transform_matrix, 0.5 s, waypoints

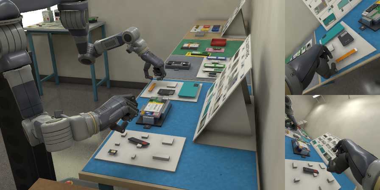R 477 -210 121, 43 64 -64, 36 53 77, 18, tips 17 24 107, 17 70 108, 6 44 74, -10 40 66, -22 39 59. L 400 324 29, 0 0 -100, -100 0 0, 8, tips 18 -31 106, 18 -63 107, 6 -43 74, -10 -40 66, -22 -39 59. Base. Camera 749 -922 528, -29 87 -40, 95 30 -4
right matrix: -0.830 0.360 0.425 0.477 0.557 0.530 0.639 -0.210 0.005 0.767 -0.641 0.121; gripper: 0.018; thumb: 0.017 0.024 0.107; index: 0.017 0.070 0.108; middle: 0.006 0.044 0.074; ring: -0.010 0.040 0.066; little: -0.022 0.039 0.059
left matrix: 0.000 -1.000 -0.002 0.400 -1.000 0.000 -0.001 0.324 0.001 0.002 -1.000 0.029; gripper: 0.008; thumb: 0.018 -0.031 0.106; index: 0.018 -0.063 0.107; middle: 0.006 -0.043 0.074; ring: -0.010 -0.040 0.066; little: -0.022 -0.039 0.059
base: 0.000 0.000 0.000

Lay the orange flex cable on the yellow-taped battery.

right matrix: -0.830 0.360 0.425 0.477 0.557 0.530 0.639 -0.210 0.004 0.767 -0.641 0.121; little: -0.021 0.039 0.059
left matrix: -0.002 -1.000 -0.002 0.401 -1.000 0.002 0.002 0.324 -0.002 0.002 -1.000 0.010; thumb: 0.018 -0.030 0.106; ring: -0.010 -0.040 0.065; little: -0.021 -0.039 0.059
